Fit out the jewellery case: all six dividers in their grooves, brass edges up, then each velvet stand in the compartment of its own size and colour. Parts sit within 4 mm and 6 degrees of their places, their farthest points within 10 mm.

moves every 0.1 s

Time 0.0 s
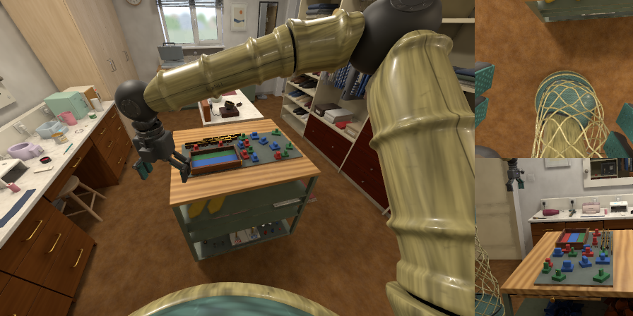C539 R446589340500600500600500491112e562503337

hold
B503500501
B511500503
B522500506
B532500509
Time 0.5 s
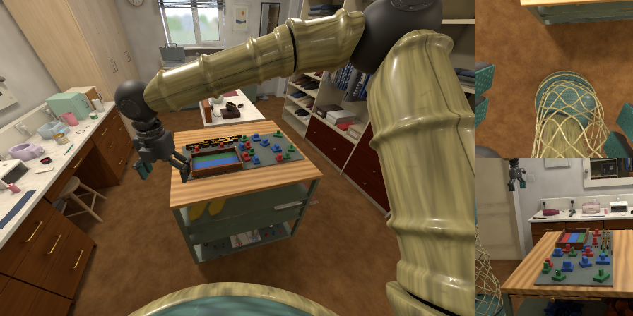C539 R446589340500600501600500491112e562503336

B542500511
B550501513
B556501515
B560501515
B563501516
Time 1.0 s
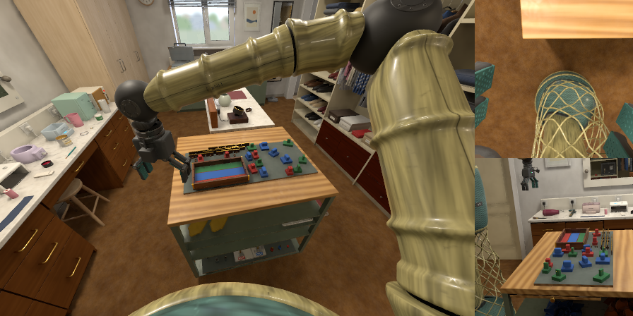C539 R446589340500600500600500491112e563503333

B563501516
B560501515
B557501515
B551501513
B542501511
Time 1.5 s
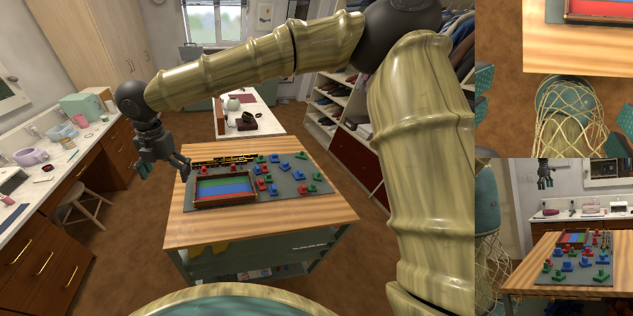C539 R446589340500600500600500491112e562503336

B534500508
B523500505
B512500503
hold
hold
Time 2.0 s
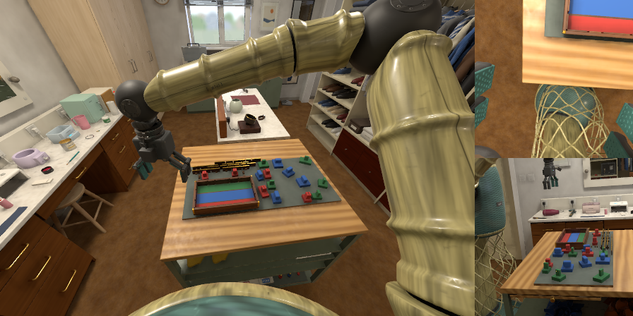C539 R446589340500600500600500491112e562503337

hold
hold
R501501502500500500460
R504502508500500500460
R508504517500501500460
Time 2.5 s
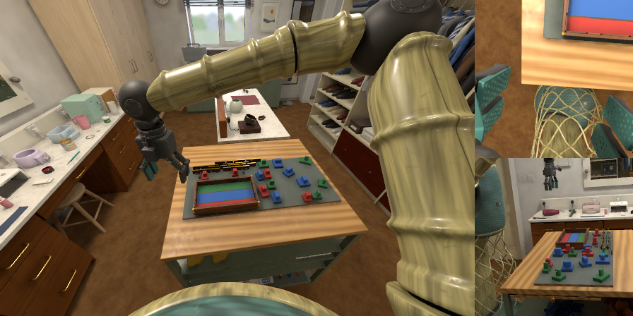C539 R447589342500600500600500491091e563504337

R515507531500504500460
R520510542500507500460
R523512546500511500471
R523512547500514500500
R522513546501517500500e511506502
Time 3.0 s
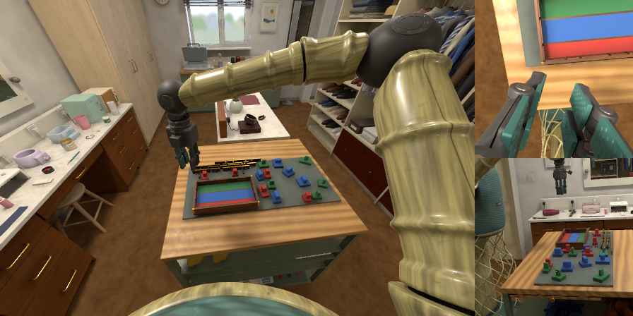C539 R457595363500600500597500476028e571510341

R521513546501518500500
R521513545501518500500
R522514545501519500500
R522514544501519499500
R522515544500518499500
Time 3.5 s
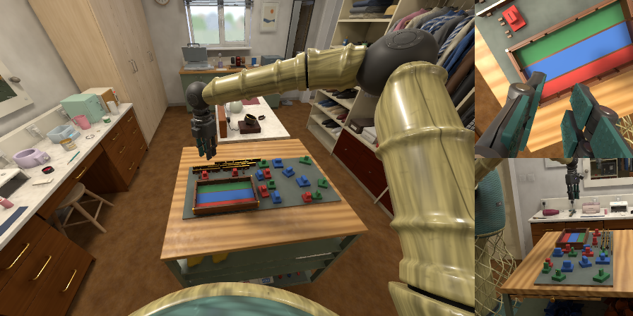C539 R469603390500600500581500441028e575515343

R520515544500518500500
R521517544501519500500e500511506
R521517543501518500500e498510505
R520518542501518500500
R519520542501519500500
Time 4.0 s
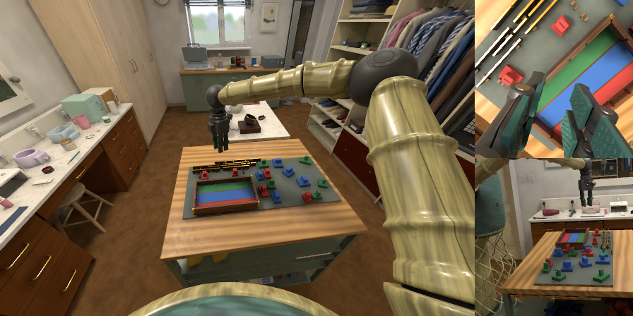C539 R481612414500600499556499417028e575523347

R520521543501519500500
R519522541501518500500
R519524540501518499500
R518527539501517499500
R517531539501516500500
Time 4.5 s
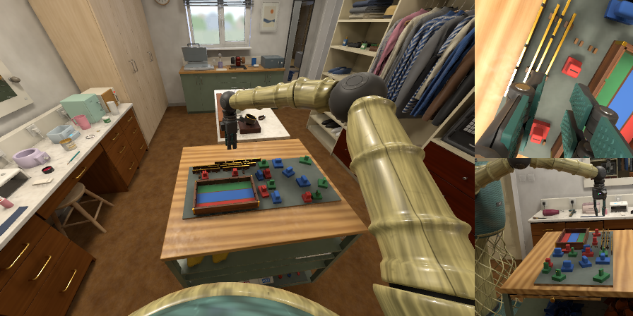C539 R492626436500600499526499403028e571535352

R517536537501513500500
R515540533501509500500
R511545526501505500500e487533509
R507545517501502500500
R502536508
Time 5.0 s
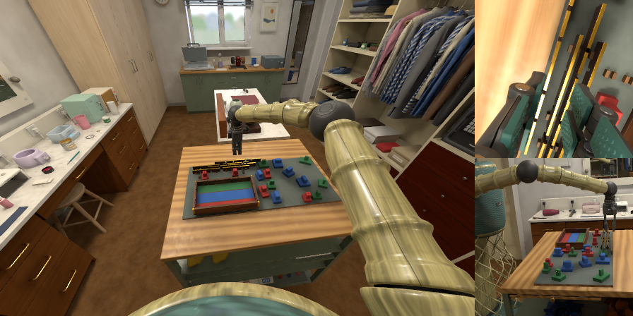C539 R498648450500600499514499401028e565553357

R501524503
R500511500
hold
hold
hold
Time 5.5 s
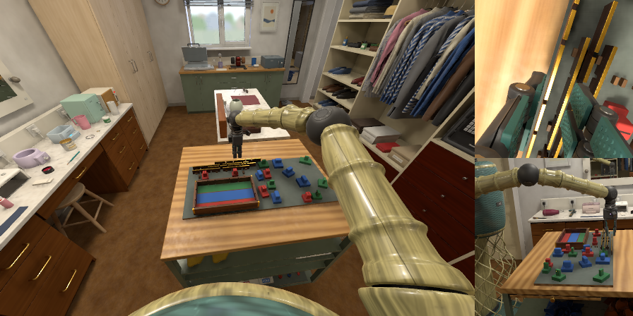C539 R498653451500600500514500401028e564558358

R501502501501500500484
R503505503
R504509503
R503511503
R502512502
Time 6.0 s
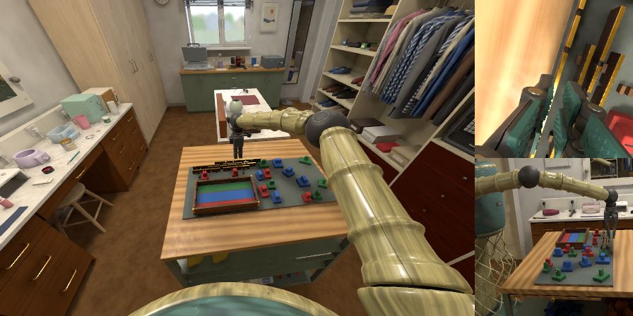C539 R500657452500600500514500401012e564560358

R501512500
R500513499
R499514500
R499513500
R499511500
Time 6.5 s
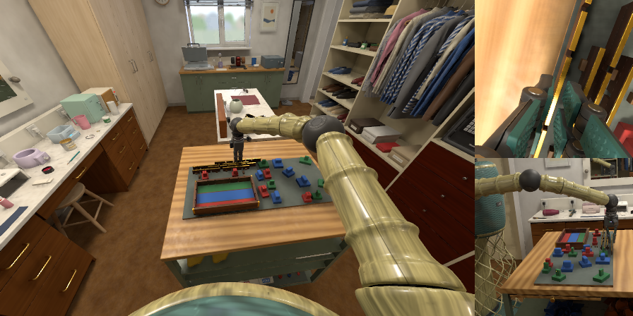C539 R500664452500600500514500401012e563565359

R500507500
R500505500
R500502500
hold
R500499500500500500488
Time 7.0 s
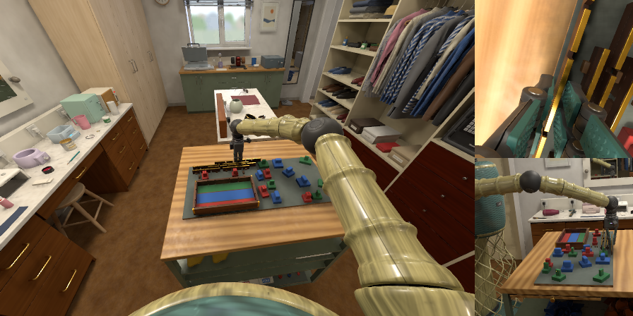C539 R500666452500600501514500401012e563566359

hold
hold
hold
hold
hold
R500491499
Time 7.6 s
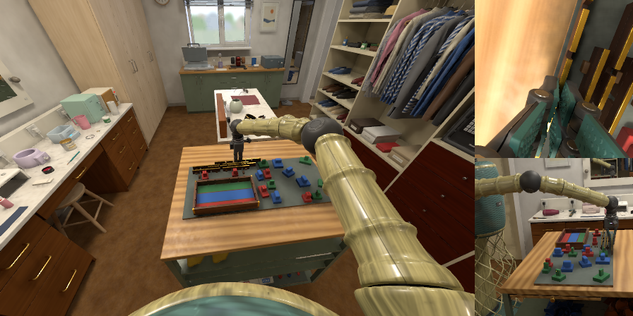C539 R500666452500600500514500401004e563566359

R499481498
R498467495
R497460489500502500500e508467495
R495460480500510500500
R492468472499518500500
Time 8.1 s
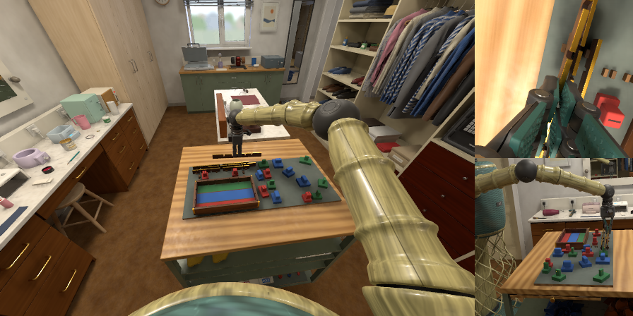C539 R498648446500600501504501400004e567552357

R492480474499525500500
R494489479499531501500
R495494482499533501500
R495495482500533500500
R495496482500533500500e495478494
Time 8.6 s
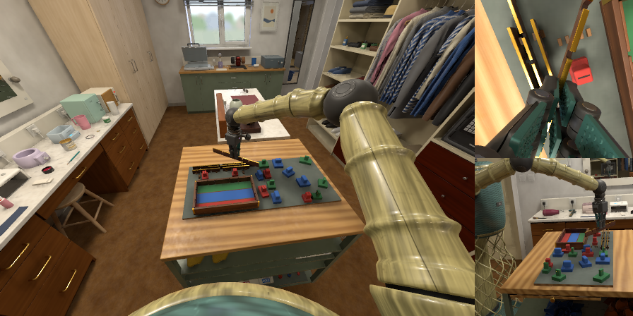C539 R495643434500600501449501414004e569539353

R495496483500533500500e494479494
R495497483499533501500e494480494
R495498483500533501500
R495498483500533500500
R495499482500533500500
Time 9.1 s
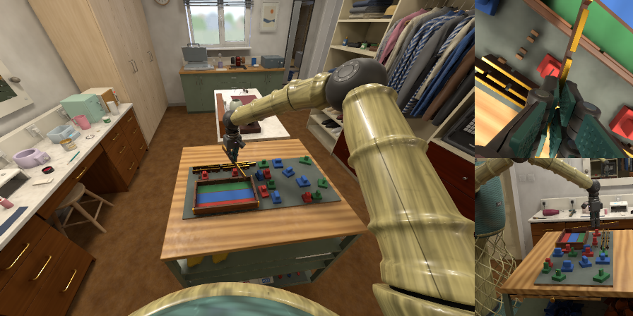C539 R492642425500600501408500460004e565527350

R494499483500532500500
R495500483500533500500e484479491
R495500483500533500500
R495500483500533500500
R495501483500533500500
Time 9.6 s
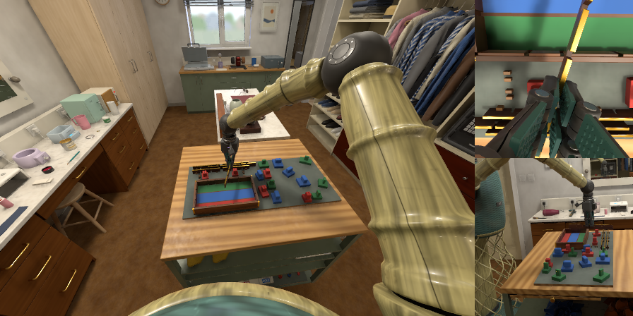C539 R490642416500600502402500521004e558516345

R495502483500533500500
R495502483500533499500e483485492
R495502483501533499500e486488493
R495503483501533500500e492491495
R495504483500532500500e492493495
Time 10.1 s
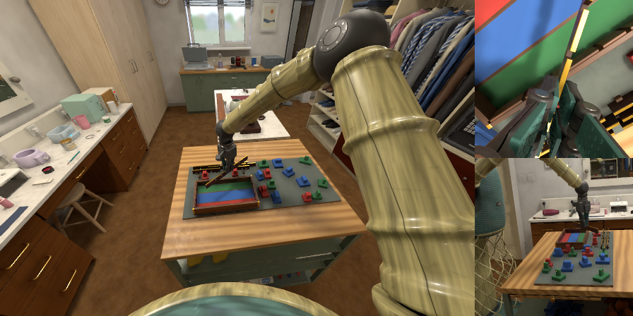C539 R487644407502600502433499574004e550509341

R495504483500533500500e492494496
R494505481500533499500e494495496
R493506478500532499500e495496497
R493509475500528499500e489494495
R494511480500518499500
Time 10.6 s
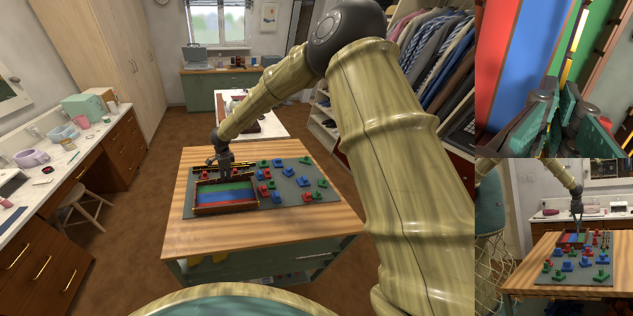C539 R484647397504600501479500598004e545506338

R496512487500509500500
R498508494
hold
hold
hold
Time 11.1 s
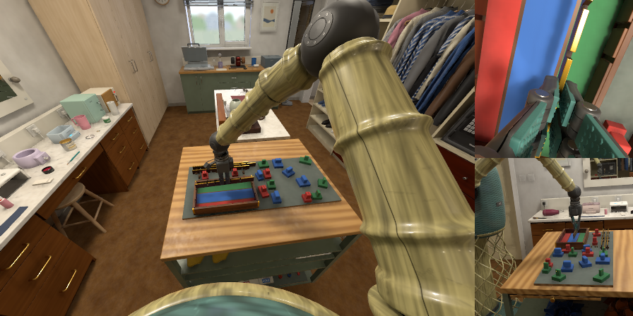C539 R483651393504600501486500599004e542506338

R499501499
R498504499499500500500
R499505500
R500504500
R500505500
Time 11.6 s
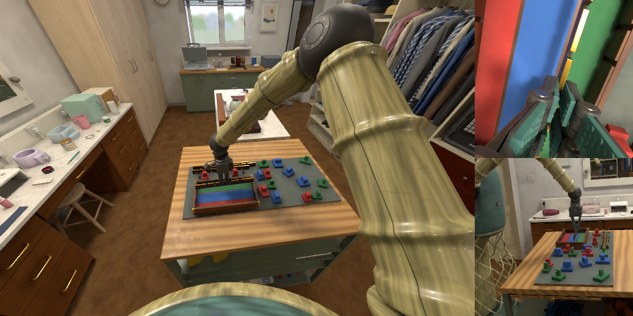C539 R483652393504600500486501599004e542507339

R499505499
R498505499
R498503500e506505504
R498502500500500501500e511507506
R498503500e511506505
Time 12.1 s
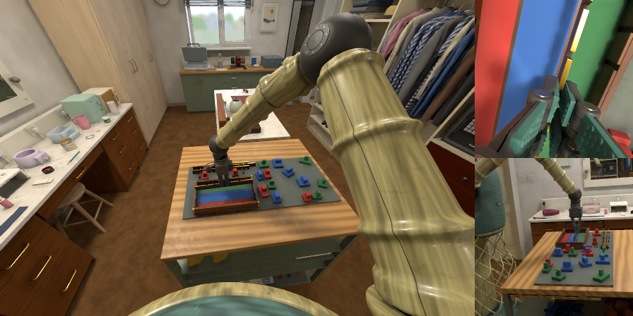C539 R482655393503600500486500599004e543510341

R499504499500500502500
R499505499500500503500
R499504499
R500503500
R499502500500500500500
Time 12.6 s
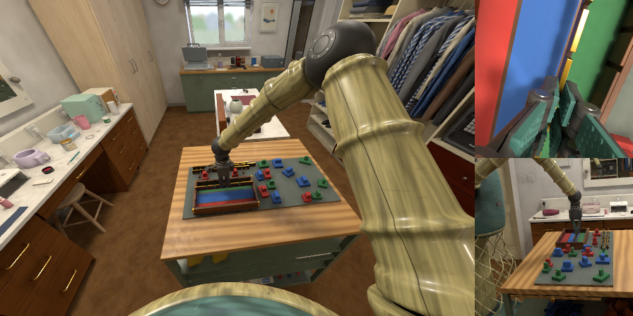C539 R483657393500600500486500599004e547512342

hold
hold
R499505500
R499509500
R499512499
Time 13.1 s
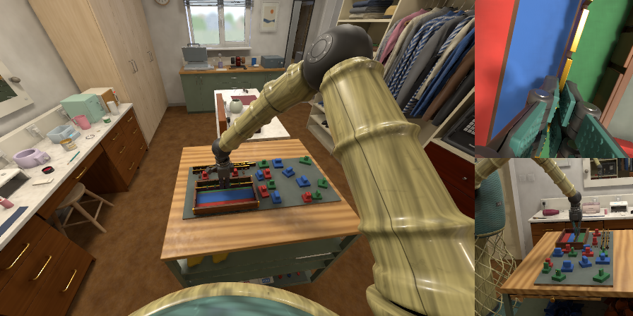C539 R483660393500600500487500599004e547514343

R499512499
R499511499
R499508500
hold
hold
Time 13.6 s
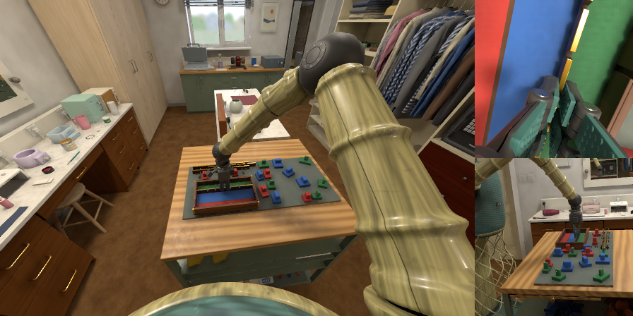C539 R483663393500600500487500599004e546517345

R499502500500500500510
hold
hold
hold
R501498500
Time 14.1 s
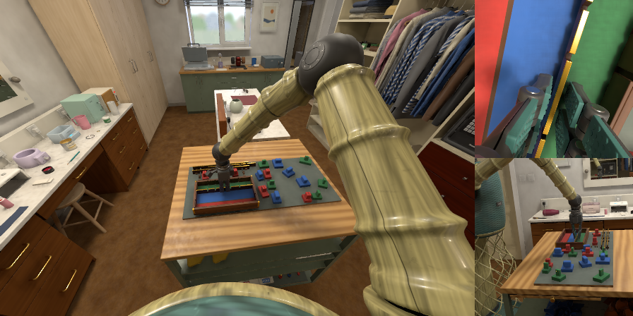C539 R482664393500600500487500599016e545517345

R501491500
R501483501
R505472506
R511466513
R519468524
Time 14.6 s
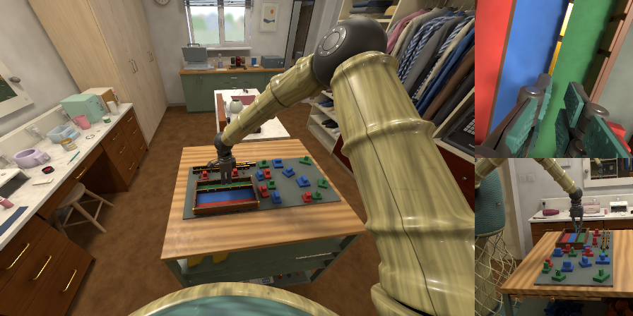C539 R486651397500600500486500599016e551511342

R526475532500500500512
R530483537
R531489537
R531493538
R531497539
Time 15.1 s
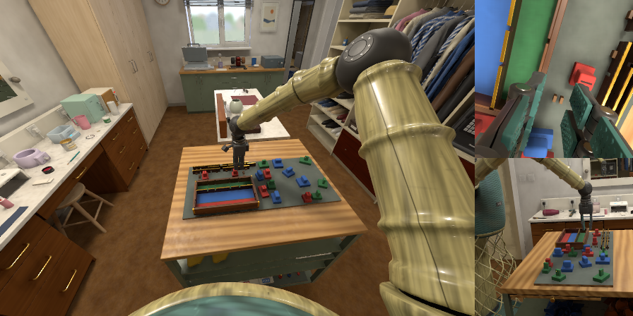C539 R500644415499600500487500599028e565515344

R531501539
R531505538501500499500
R531507538
R530510537e506525510
R528515534e504526510
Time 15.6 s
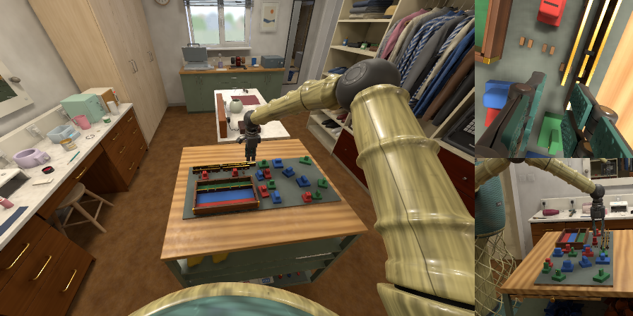C539 R519647438500600500487500599028e572528349

R524518530
R516517520
R507515509
R501508502
hold
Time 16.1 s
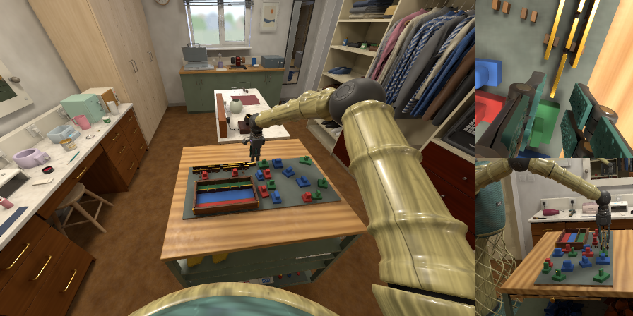C539 R525655445500600500487500599028e572538353

hold
hold
R499504500500500500489
R498508499
R498511499500500501500
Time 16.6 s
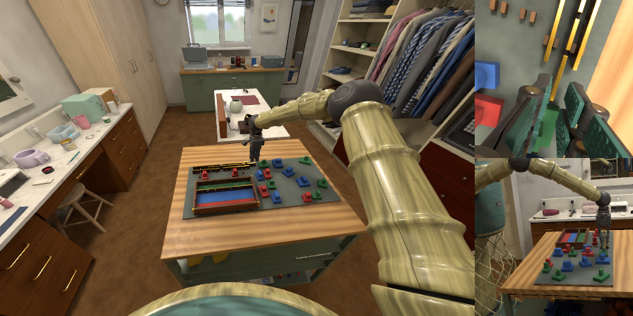C539 R524656445500600500487500599017e572539353

R499512500
R500512500
R500512500
R500511500
R500510499
